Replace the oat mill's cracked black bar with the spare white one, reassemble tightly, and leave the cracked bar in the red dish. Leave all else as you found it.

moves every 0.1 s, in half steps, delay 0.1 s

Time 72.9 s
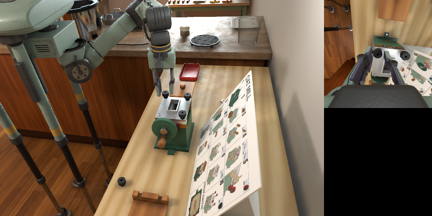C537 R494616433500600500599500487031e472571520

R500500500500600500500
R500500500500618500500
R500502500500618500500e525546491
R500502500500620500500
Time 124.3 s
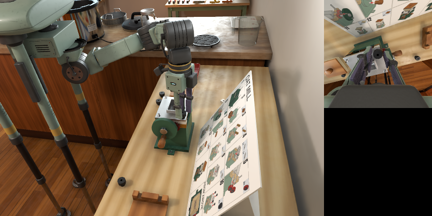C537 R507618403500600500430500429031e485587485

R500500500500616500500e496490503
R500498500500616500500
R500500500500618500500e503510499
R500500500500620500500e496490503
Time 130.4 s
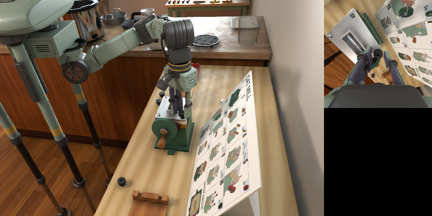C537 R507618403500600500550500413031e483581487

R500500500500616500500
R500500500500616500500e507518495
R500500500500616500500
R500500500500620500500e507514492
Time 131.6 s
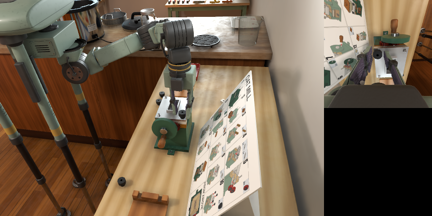C537 R507617403500600500413500549031e485587485

R500502500500618500500e498492504
R500500500500614500500e496490503
R500498500500618500500
R500500500500618500500e503508499
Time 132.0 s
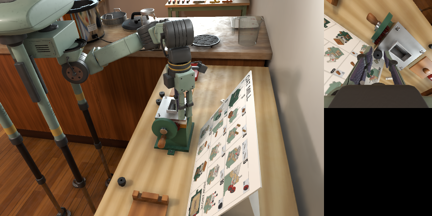C537 R507617403500600500471500596031e484586486

R500500500500614500500e497492505
R500498500500616500500e497492501
R500500500500618500500
R500502500500608500483e505514496
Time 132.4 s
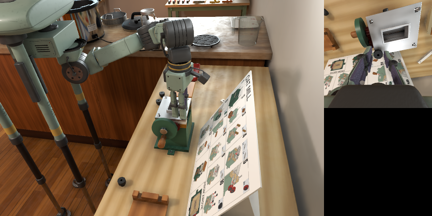C537 R507617403500600500563500578031e485587485

R500502500500570500500
R500498500
hold
hold
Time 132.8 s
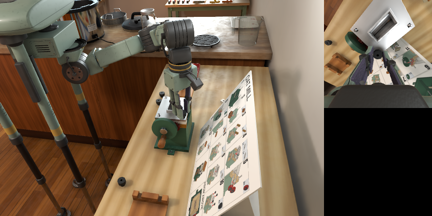C537 R507618404500600500584500555023e485588485

hold
hold
hold
hold
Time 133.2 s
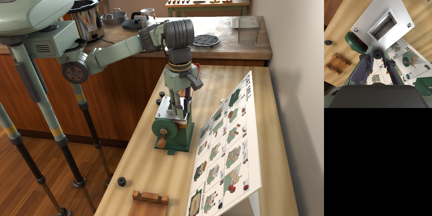C537 R507618404500600501584500555023e485588485

hold
R497498496498452499500
R497498496498404499500e495486504
R499498497500384500500
R499498497500380500500e493478505
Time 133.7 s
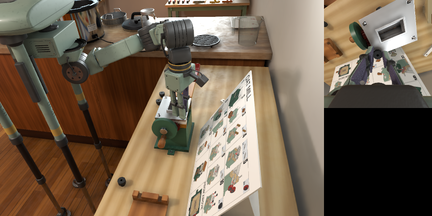C537 R507618404500600500552500586023e485587485

R499498497498382499500
R499498497498380499500e493478505
R499498497500380500500
R501498498500382500500e489476503
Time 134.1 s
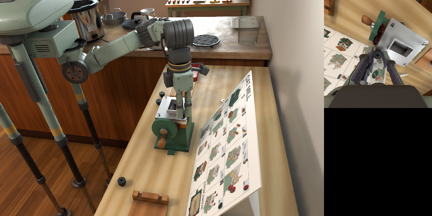C537 R507618403500600500457500590023e483582486

R501498498500382500500
R500498500500384500500e488474505
R500498500500384500500
R500498500500382500500
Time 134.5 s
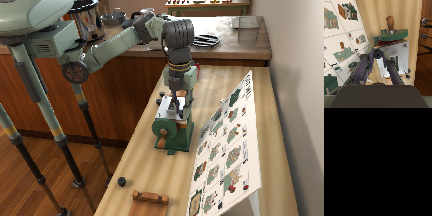C537 R507618403500600500407500536023e481579487

R500498500500384500500e497494501
R500500500500382500500
R499500502500382500500e503504499
R499500502500384500500
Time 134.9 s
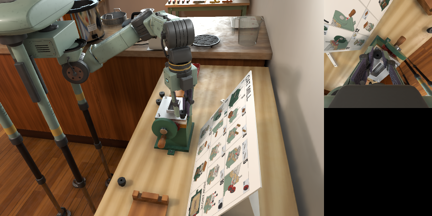C537 R507618403500600500418500442023e481577487

R499500502502384501500e501502498
R497500501502384501500
R497500501500384500500
R497500501500384500500e503504499
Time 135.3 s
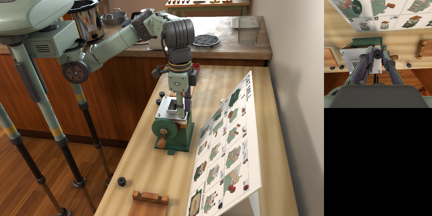C537 R507618403500600500480500402023e480576487

R497500501500382500500
R497500501499384502500e503508499
R497500501499382502500
R496500500499384502500
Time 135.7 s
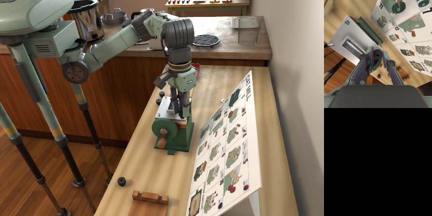C537 R508618403501600500563500422023e480577487

R496500500499384502500
R496500500500390500510e488474500
R496500498500432500508
R496500498499476502500
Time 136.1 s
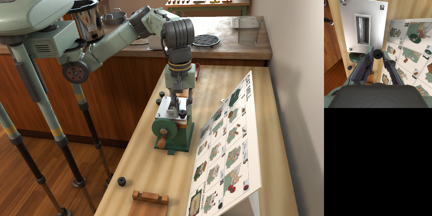C537 R507617403501600500600499491025e479573488

R500500500499496502500
hold
hold
hold
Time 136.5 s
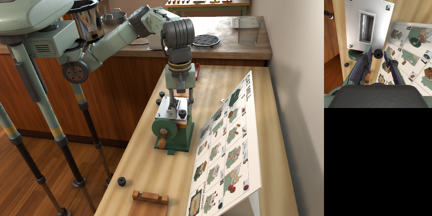C537 R507617403500600500600500495031e478572487

hold
hold
R500500500500548500500
R500500500500596500500e510520499
R502502501500614500500
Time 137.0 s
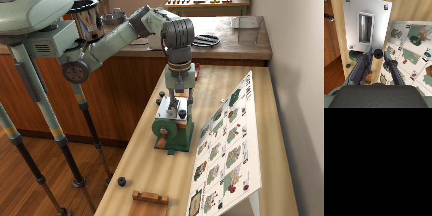C537 R507617403500600500596500471031e480575487

R500500500500614500500e511524497
R500500500500616500500
R500500500500618500500e511522497
R500500500500618500500
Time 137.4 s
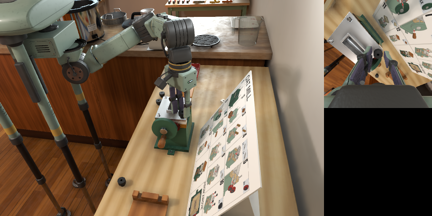C537 R507617403500600500550500414031e482579487

R500500500501618498500e507518495
R500502500500616500500
R500500500500616500500e506518497
R500500500500616500500
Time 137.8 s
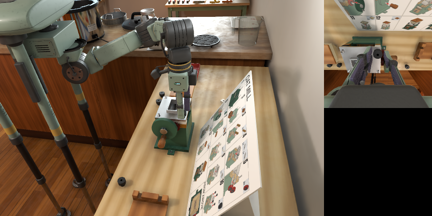C537 R507617403500600500457500410031e484585486

R498500499500618500500e505516496
R500500500500616500500e504510497
R500500500500618500500e497492501
R500500500500616500500
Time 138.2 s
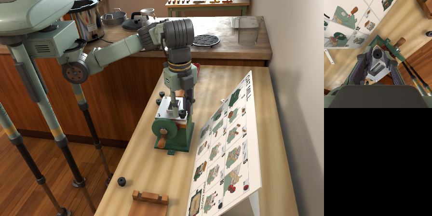C537 R507617403500600500406500465031e485587485

R500498500500616500500e501506498
R500500500500616500500e499496502
R500500500500618500500e496488503
R500500500500618500500
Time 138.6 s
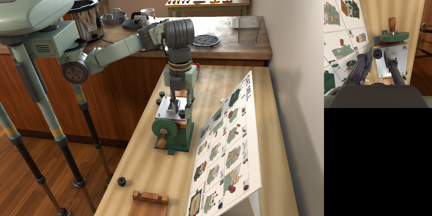C537 R507617403500600500419500558031e484586485

R500500500500616500500e504512497
R500500500500618500500e496490503
R500498500498616499500e496490507
R500498500498616499500
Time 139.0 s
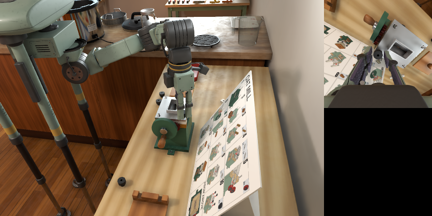C537 R507617403500600500481499598031e484586485

R500500500500616500500e500502500
R500502500500616500500e497490501
R500498500500606500483
R500500500500566500500e502502496
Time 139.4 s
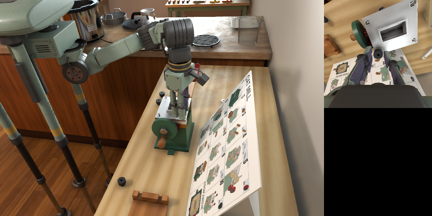C537 R507617403500600500564500577031e484586486

R501502498500526500500
hold
hold
R498500499500500500500
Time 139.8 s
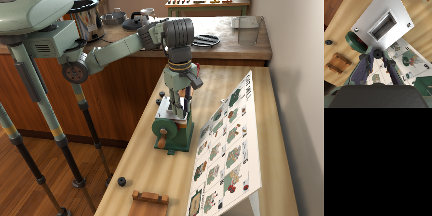C537 R507617404500600500584500555023e484586485

hold
hold
hold
hold
R497500496500450500500
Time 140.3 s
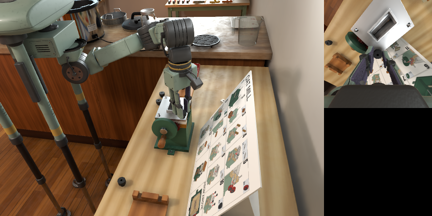C537 R507617404500600500584500555023e484586485

R497500496500402500500e495486502
R499500497500384500500
R499500497500384500500e493482505
R499500497500382500500e490476506
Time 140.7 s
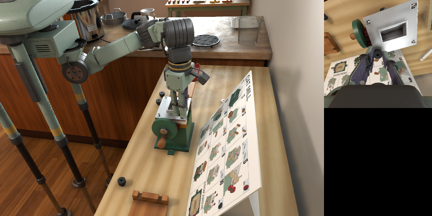C537 R507617404500600500532500595023e483583486

R499500497500380500500
R499500497500382500500e489476503
R499500497500382500500
R501500498500382500500e488476505
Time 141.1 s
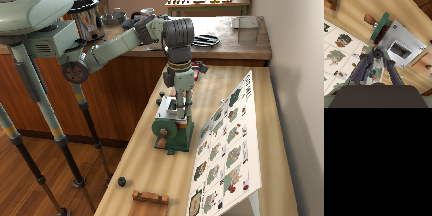C537 R507617403500600500449500586023e481578487

R500500500500380500500e495486502
R500500500500382500500
R500500500500382500500
R500500500500382500500e501504498
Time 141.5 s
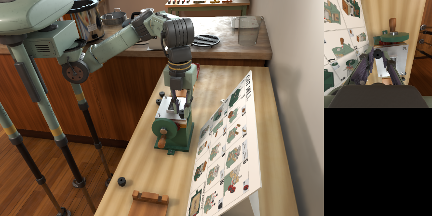C537 R507617403500600500403500526023e480576487

R500500500500382500500
R500500500500384500500e503504499
R499500502500384500500
R499500502500384500500
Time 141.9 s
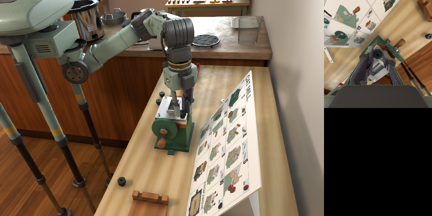C537 R507617403500600500418500442023e480576487

R499500502502382501500e501504498
R497500501502382501500
R497500501499384502500e503506499
R497500501500382500500
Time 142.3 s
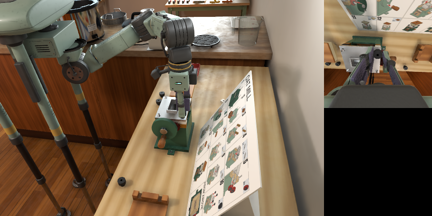C537 R507617403501600500502500400023e480576487

R497500501500384500500
R497500501499384502500e502502501
R497500501499384502500
R496500500499382502500
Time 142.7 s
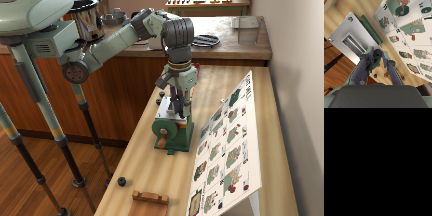C537 R508617403500600500577500437023e480576487

R496500500500390500510
R496500498500432500508e491482500
hold
R500498500499496502500
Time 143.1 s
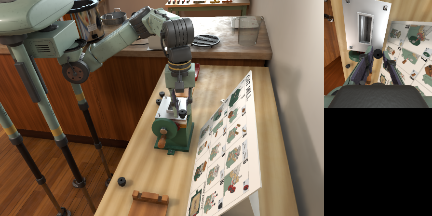C537 R507617403501600500600499495030e478573487

hold
hold
hold
R500500500501550498500
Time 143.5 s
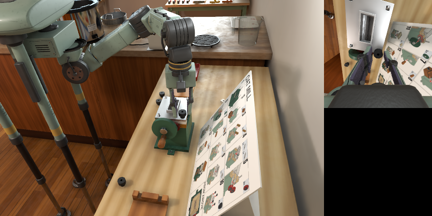C537 R507617403500600500600500496031e479573487

R500500500501600498500e510522499
R500502500500620500500
R500500500500620500500e513524498
R500500500500622500500
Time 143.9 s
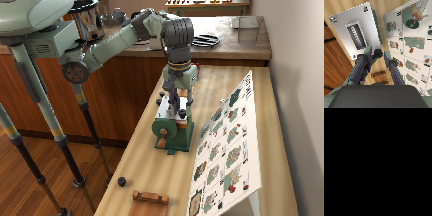C537 R507617403500600500574500432031e481578487

R500500500500620500500e509522496
R500502500500620500500
R500500500500620500500e507518495
R500500500500620500500
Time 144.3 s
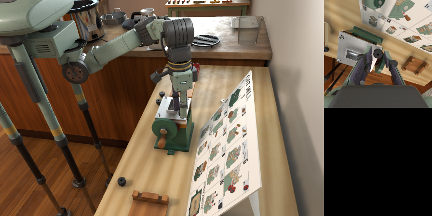C537 R507617403500600500504500400031e483582487

R500500500501620498500e507518495
R500502500500620500500
R500500500500620500500e503508495
R500502500500620500500e496490503
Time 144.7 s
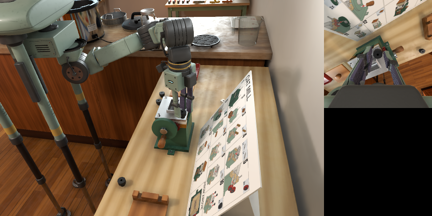C537 R507617403500600500424500435031e485586485

R500500500501620498500
R498500499500622500500e503508495
R498502499500622500500e498492499
R500500500500620500500e496490503
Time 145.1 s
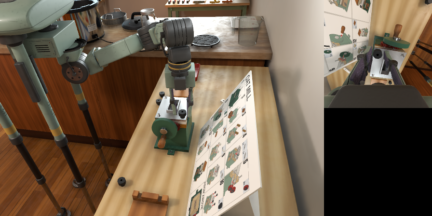C537 R507617403500600500402500518031e485587485

R500498500500620500500
R500500500500622500500e504512497
R500502500500620500500e498492504
R500500500500618500500e497494505
